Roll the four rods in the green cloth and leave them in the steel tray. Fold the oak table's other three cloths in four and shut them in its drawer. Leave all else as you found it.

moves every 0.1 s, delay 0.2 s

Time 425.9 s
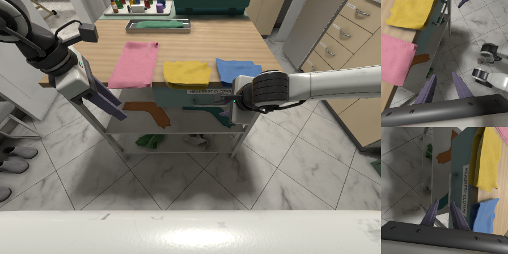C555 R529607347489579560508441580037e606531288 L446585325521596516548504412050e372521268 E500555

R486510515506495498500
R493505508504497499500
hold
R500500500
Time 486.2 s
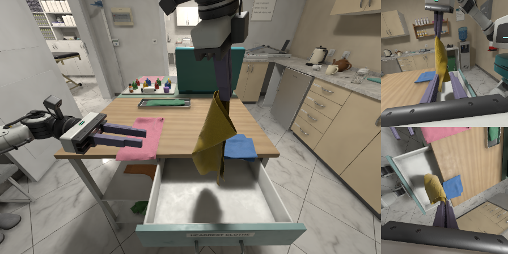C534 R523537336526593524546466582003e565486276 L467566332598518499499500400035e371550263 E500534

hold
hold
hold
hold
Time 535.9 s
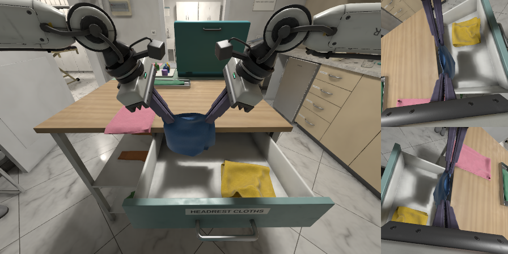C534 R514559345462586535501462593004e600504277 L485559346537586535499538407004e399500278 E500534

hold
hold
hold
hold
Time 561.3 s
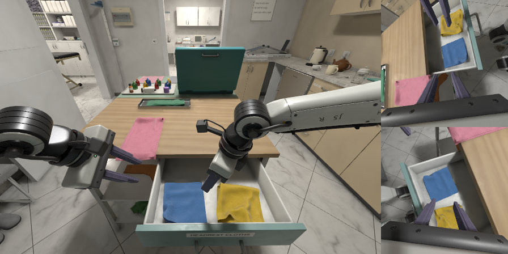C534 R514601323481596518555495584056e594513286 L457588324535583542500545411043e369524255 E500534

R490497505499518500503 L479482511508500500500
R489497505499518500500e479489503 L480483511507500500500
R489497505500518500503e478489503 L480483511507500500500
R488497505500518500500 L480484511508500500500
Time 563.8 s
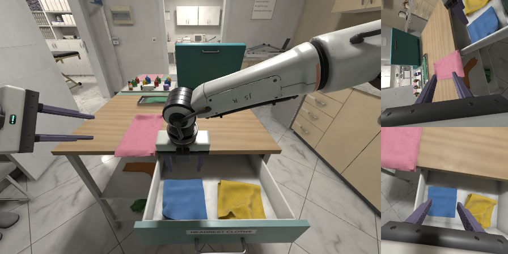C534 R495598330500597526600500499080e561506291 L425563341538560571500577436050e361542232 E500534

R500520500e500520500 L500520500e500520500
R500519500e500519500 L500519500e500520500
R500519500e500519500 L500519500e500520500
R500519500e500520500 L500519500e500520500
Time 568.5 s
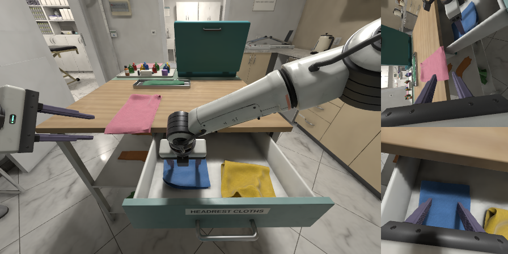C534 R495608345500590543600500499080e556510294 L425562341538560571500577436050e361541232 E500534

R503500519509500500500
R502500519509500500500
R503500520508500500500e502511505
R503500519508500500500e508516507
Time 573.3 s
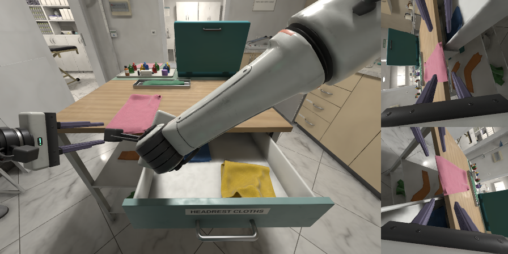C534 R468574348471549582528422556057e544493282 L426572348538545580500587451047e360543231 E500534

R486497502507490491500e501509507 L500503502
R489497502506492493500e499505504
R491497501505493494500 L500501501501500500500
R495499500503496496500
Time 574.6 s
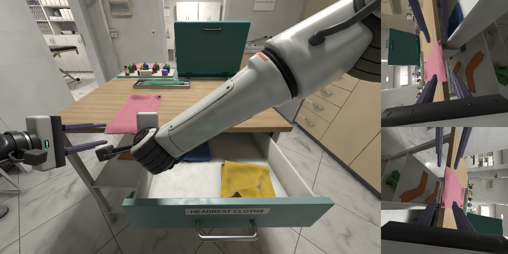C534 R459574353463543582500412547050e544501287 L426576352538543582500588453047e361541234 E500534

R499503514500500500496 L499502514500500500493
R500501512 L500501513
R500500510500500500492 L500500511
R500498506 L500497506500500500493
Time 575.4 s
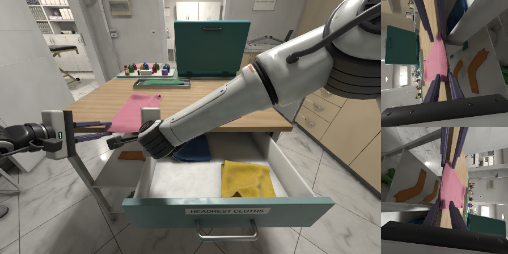C534 R459574362463543582500412547030e544504289 L425576362539543581500588453026e362537242 E500534

hold
L499500500
hold
hold
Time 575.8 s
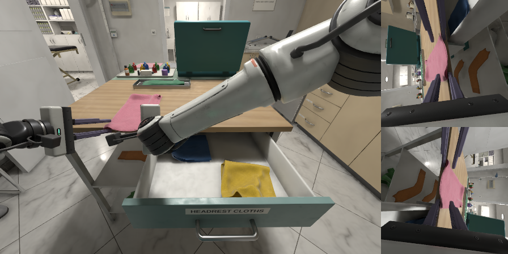C534 R459573362463544582500412547030e544503289 L425574362539543581500588453026e362537242 E500534

R500500500500500500470 L500500500500500500474
hold
hold
hold
hold
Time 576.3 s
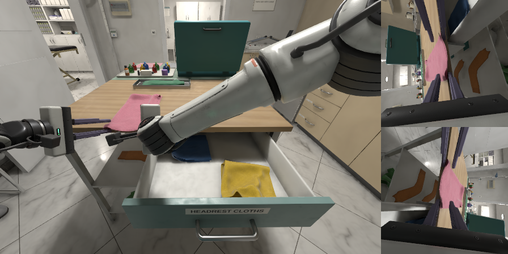C534 R459574362463544582500412548017e544503289 L425575361538544581500588452009e362537242 E500534

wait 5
L500501501
hold
hold
R500493500497500500500 L499494501497500500500
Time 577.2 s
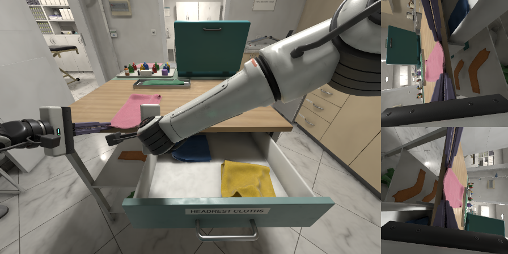C534 R459573362463543582500412547003e544503289 L425574362539543581500588453003e362537242 E500534

R500486501495500500500 L499486502495500500500
R501480501493500500500e503482489 L501478502493500500500
R500478501491500500500 L500476501491500500500
R500474501490500500500 L500474501490500500500
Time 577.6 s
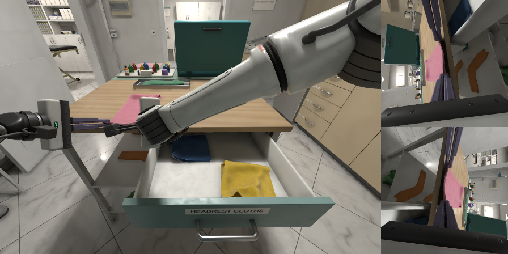C534 R459568362463549579500415553003e545499286 L425569362538549578500585447003e363535244 E500534

R500472500490500500500 L500473501490500500500
R500471500489500500500 L500470502490500500500
R500472501489500500500 L500470502489500500500
R500473501489500500500 L500471501489500501500
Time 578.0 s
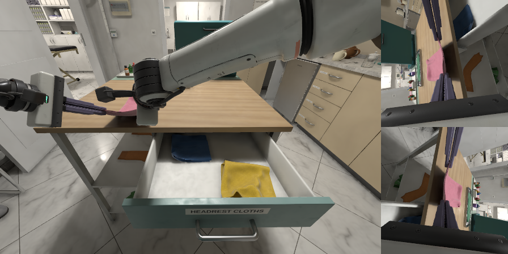C534 R459555363463560571501424565003e548493283 L425557363539560570500576435003e366527249 E500534

R500474501489499500500 L500472501490499501500
R500475500490499500500 L500474501491499500500
R500478501492500500500 L500477502491500500500
R499482500493500499500 L500481501493500500500
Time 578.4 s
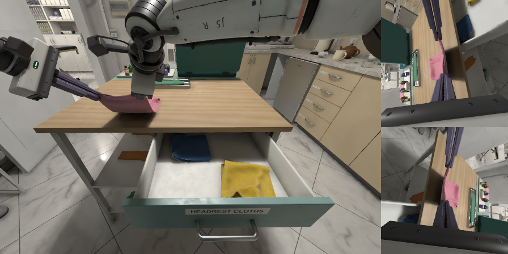C534 R459543363462571560501436577003e549496285 L425544363538571559499564423003e371518257 E500534

R500487500494500500500 L501485501495500500500
R500493500 L500492501
L500497500499500500500
hold
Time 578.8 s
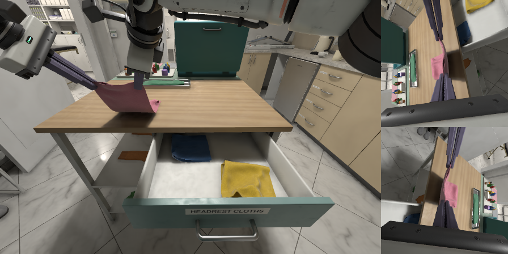C534 R459538363462576553501443582003e546498286 L425538364538576553499558418003e376513262 E500534

hold
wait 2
R500499501
hold
hold
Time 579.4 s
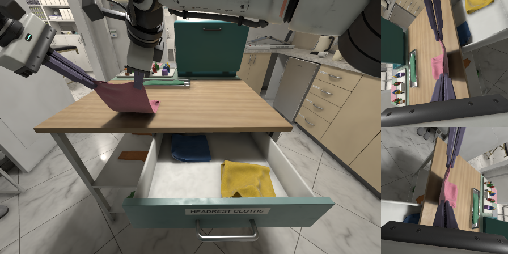C534 R459537363462576554501442582003e546498286 L425537364538576553499558418003e376513262 E500534

hold
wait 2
R500498500 L500499500e501495499
R500494500e498493499 L500494500e501491499
R500487500e498486499 L500487500e500486500
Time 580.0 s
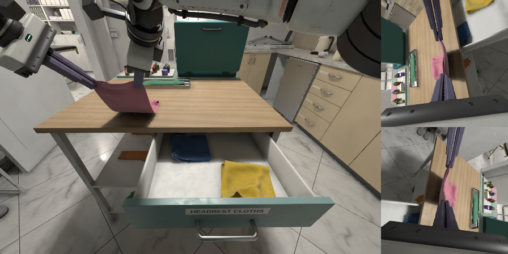C534 R459537363463576554501442582003e546498286 L425538364538576553499558418003e376513261 E500534

R500481500e498482500 L500481500e500481500
R500476499e498480500 L500476500e501479501
R500476500e498480500 L500476500e501479501
R500479500e498480500 L500479500e500480501
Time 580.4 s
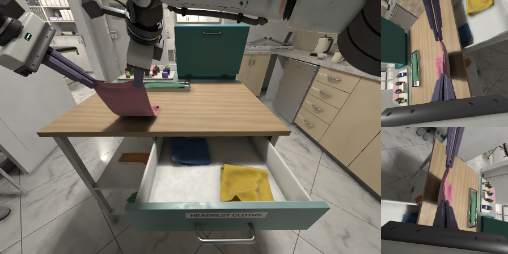C534 R459536363463576554501442582003e545497285 L425536364538576553499558418003e377512262 E500534

R500482500e499481500 L500481500e500481500
R500483500e499482500 L500483500e500482500
R500483500e499483501 L500483500e500482500
R500482500e499483501 L500482500e500482500
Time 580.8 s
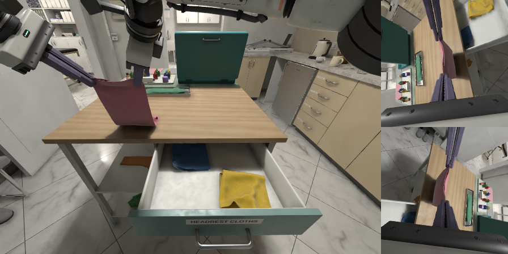C534 R459535364463576554501442582003e545497285 L425536364538576553499558418003e377512262 E500534

R500483500e499482501 L500483500e500482500
R500483500e499482501 L500483500e499482500
R500482500e499481500 L500482500e500482500
R500482500e499482500 L500481500e500482500
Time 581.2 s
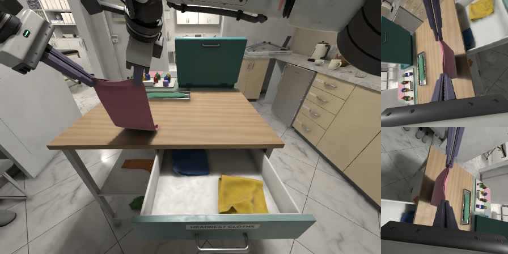C534 R459536364463576554501442582003e545497285 L425536364538576553499558418003e377512262 E500534

R500482500e499482501 L500482500e500482500
R500483499e500482501 L500483500e499482500
R500487499e501482501 L500487500e498484499
R500493500e501488501 L500493500e498489499
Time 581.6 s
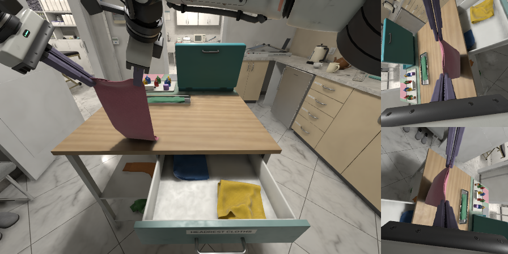C534 R459536363463576554501442582003e545497285 L425536364538576553499558418003e377512262 E500534

Re500496502
hold
hold
hold
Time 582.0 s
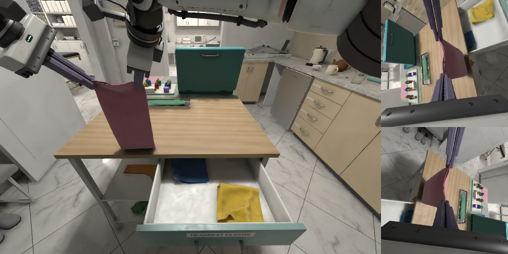C534 R459538363463576554501442582003e546498285 L425538364538576553499558418003e376513261 E500534

hold
hold
hold
hold
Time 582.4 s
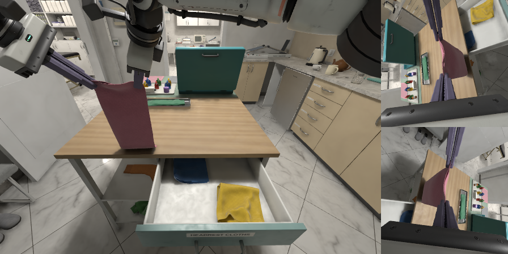C534 R459537364463576554501442582003e546498285 L425537364538576553499558418003e376512261 E500534

hold
R506500495499500499500 L507500495499500500500
R513500489 L514500489
R519500486498500500500 L518500486498500500500
R521501484497500500500 L520500484497500500500
R522501482497500500500 L522501483497500500500
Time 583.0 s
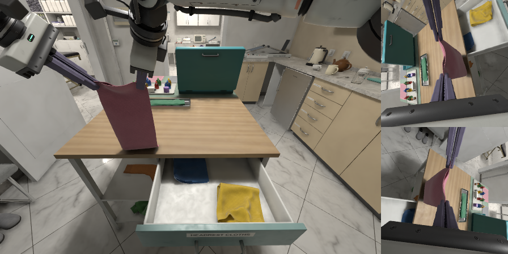C534 R464537360463576553500443582003e552495285 L430538360538577552499556417003e376512260 E500534

R524500481497500500500 L524500481497500499500
R525500481497500500500 L525500480497500499500
R525501481496500499500 L525501480497501500500
R524502481496500499500 L525501481497501500500
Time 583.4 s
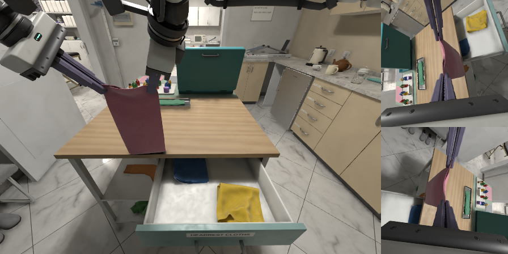C534 R474538351463578550501446584003e565492282 L440538351538578549500553415003e376510259 E500534

R524502482496500500500 L524501482497500500500e505490499
R524503483497500500500 L524502483497500500500
R524503483497500499500 L524504483497500500500
R524505483496500499500e523499490 L525506483496500499500
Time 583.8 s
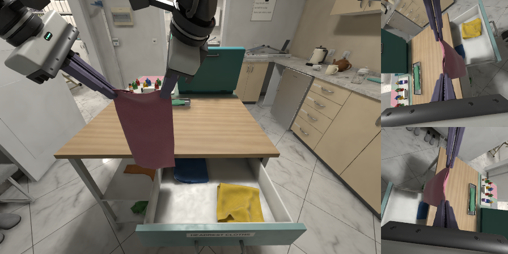C534 R485539343463580546501450587003e577491278 L451539343538581546499549413003e378507259 E500534

R525508482496500500500e525500490 L526506483496501499500
R526509482496500500500 L526508483496501500500
R526509483496500500500 L526509482496500500500
R525510484496500499500 L525510483496500500500
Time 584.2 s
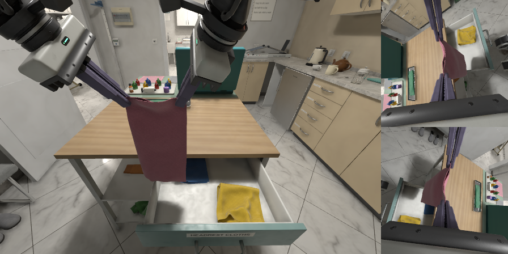C534 R496542335463583542501455589003e588491273 L462542335538583541499545411003e381504261 E500534

R524510484496500499500 L524510484497500500500
R522509485496500500500 L522510486497500500500
R520508487496500500500 L520508487497500500500e509492503
R517507489 L516507489497500499500e508493502
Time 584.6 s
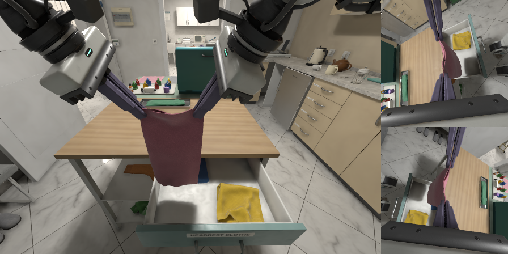C534 R506546328463585538501460591003e599495269 L473546328538585537499540408003e385501263 E500534

R513506492498500499500 L512505491
R507503496 L507503495499501500500
R502501499499500500500
hold
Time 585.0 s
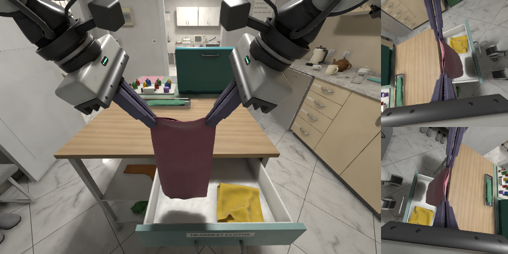C534 R512548324463586535501462593003e604497267 L478548324538586535499538407003e388498264 E500534

hold
hold
hold
hold
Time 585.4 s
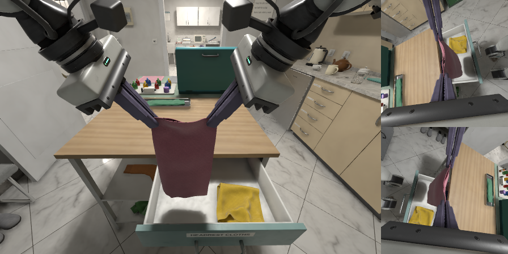C534 R512548324463586535501463593003e604497267 L478548324538586534499537407003e388498264 E500534

hold
hold
hold
hold
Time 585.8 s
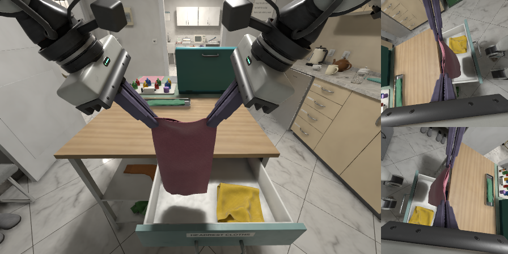C534 R512548324463586535501463593003e604497267 L478548324538586534499537407003e388498264 E500534

hold
hold
hold
hold
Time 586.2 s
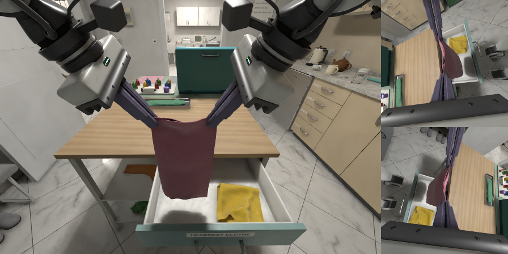C534 R512548324463586535501463593003e604497267 L478548324538586534499537407003e388498264 E500534

hold
hold
hold
hold
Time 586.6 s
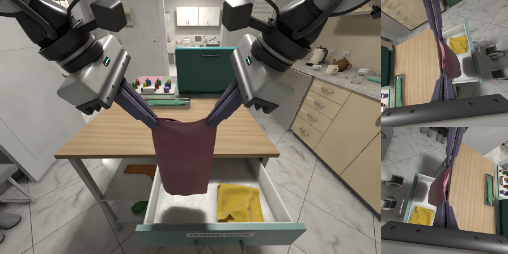C534 R512548324463586535501463593003e604497267 L478548324538586534499538407003e388498264 E500534

hold
hold
hold
hold
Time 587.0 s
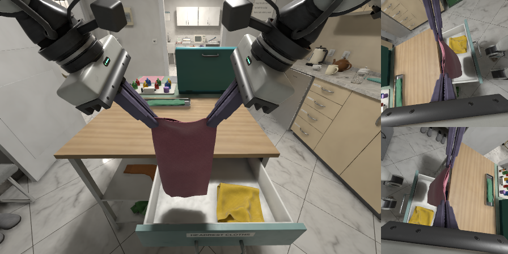C534 R512548324463586535501463593003e604497267 L478548324538586534499538407003e388498264 E500534

hold
R500505493499500500500 L500505493498499500500
R500511485497500500500e503499496 L500510485497499500500
R501514480496500500500 L501513480496500500500
R501515477495500500500 L501516477495501500500
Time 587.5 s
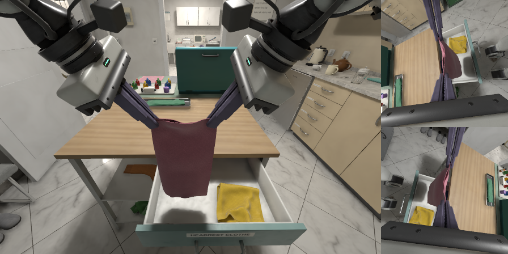C534 R512550322463587534501464593003e605497266 L478550322538587533500536407003e387498263 E500534

R501517476494500500500 L501517476495500500500
R500517477494500500500 L500516477495500500500
R500514480496500500500 L500514480495500500500
R500511484497499500500 L500512485496500500500
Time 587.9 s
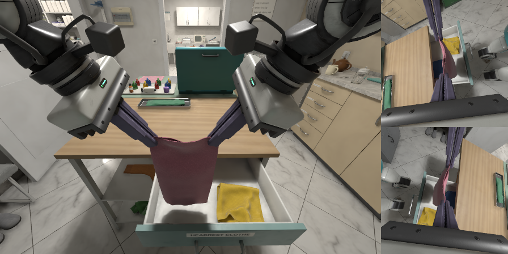C534 R512557312463589528501471596003e607498265 L478557312538588528499530405003e384500262 E500534

R501506491 L500507491
R500502498499500500500
R500500500
R500500500
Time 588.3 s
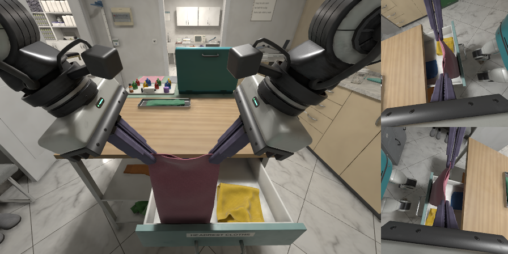C534 R512561306462589524500474597003e608499265 L478561307538589524499526403003e383501262 E500534

hold
hold
hold
hold
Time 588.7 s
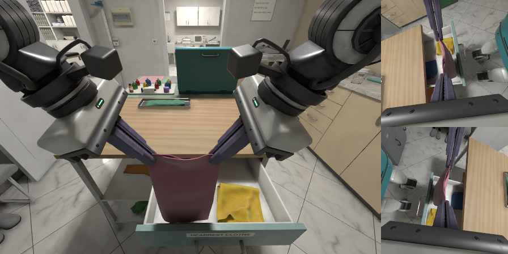C534 R512561306463590524501474597003e608499265 L478561307538589524499526403003e383501262 E500534

hold
hold
hold
R500506501 L500505501499500500500
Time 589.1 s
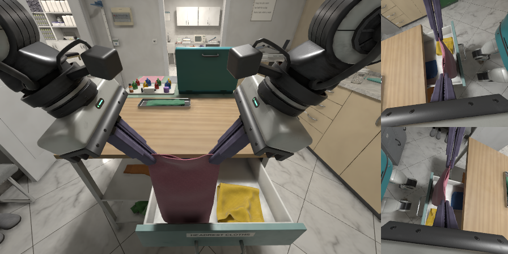C534 R512561307463590524501474597003e608499265 L478561307538589524499526403003e383501262 E500534

R500511502499500500500 L500511502e501500502
R500514503498500500500 L500514503499500500500
R500513503e497501503 L500513504499500500500
R500511506 L500511507
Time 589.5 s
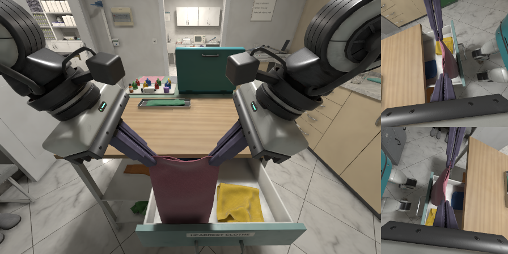C534 R512564307463590523501475597003e608501266 L478564307538590523499525403003e384502263 E500534

R500509510 L500509510
R500508514 L500508514
R500507517 L500507517
R500507519 L500507518
